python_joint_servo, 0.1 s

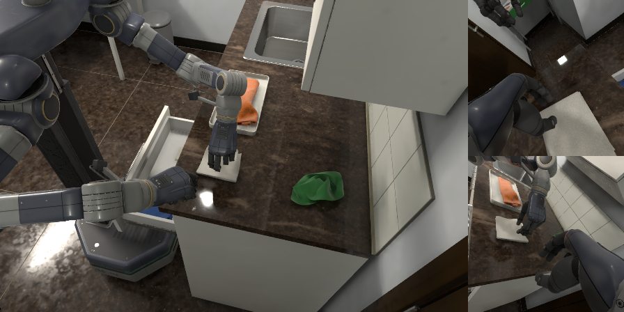R joints 83 85 -81 99 -57 61 133, 460 -272 1078, 15 22 -96, 55 79 26, 29, tips 14 25 125, 24 69 126, 6 69 125, -10 40 66, -21 39 60. L joints 1 58 -43 71 63 -88 -38, 500 -77 979, -1 4 -100, -4 100 4, 26, tips 15 -26 124, 24 -67 126, 6 -67 125, -10 -40 66, -22 -39 59. Torso joints 604. Base. Camera 658 -655 1761, -11 61 -79, 97 23 3
right.servo_j([1.453, 1.492, -1.409, 1.723, -0.995, 1.060, 2.316])
right.gripper.move(0.029)
right.move_thumb(0.014, 0.025, 0.125)
right.move_index(0.024, 0.069, 0.126)
right.move_middle(0.006, 0.069, 0.125)
right.move_ring(-0.010, 0.040, 0.066)
right.move_little(-0.021, 0.039, 0.060)
left.servo_j([0.013, 1.017, -0.759, 1.237, 1.097, -1.529, -0.668])
left.gripper.move(0.026)
left.move_thumb(0.015, -0.026, 0.124)
left.move_index(0.024, -0.067, 0.126)
left.move_middle(0.006, -0.067, 0.125)
left.move_ring(-0.010, -0.040, 0.066)
left.move_little(-0.022, -0.039, 0.059)
torso.move(0.604)
base.move(0.000, 0.000, 0.000)

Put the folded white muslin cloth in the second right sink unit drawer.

right.gripper.move(0.030)
right.move_thumb(0.015, 0.025, 0.125)
right.move_index(0.023, 0.068, 0.125)
right.move_middle(0.006, 0.068, 0.125)
right.move_ring(-0.010, 0.040, 0.065)
right.move_little(-0.021, 0.039, 0.059)
left.servo_j([-0.020, 1.017, -0.771, 1.190, 1.086, -1.499, -0.696])
left.move_thumb(0.015, -0.025, 0.125)
left.move_middle(0.006, -0.068, 0.126)
left.move_ring(-0.010, -0.041, 0.066)
left.move_little(-0.021, -0.039, 0.059)
